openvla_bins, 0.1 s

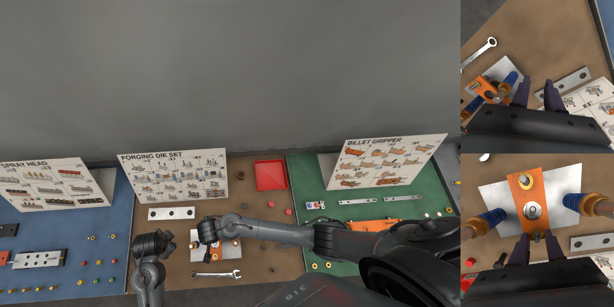R -68 323 840, 0 36 93, -100 6 -2, 33. L -235 342 777, 0 37 93, -75 -61 24, 31. Base. Head -29 69. Camera 995, 0 -36 -93

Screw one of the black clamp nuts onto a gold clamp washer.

140 123 121 128 128 128 90 137 130 123 128 128 128 83 128 128 128 128 128
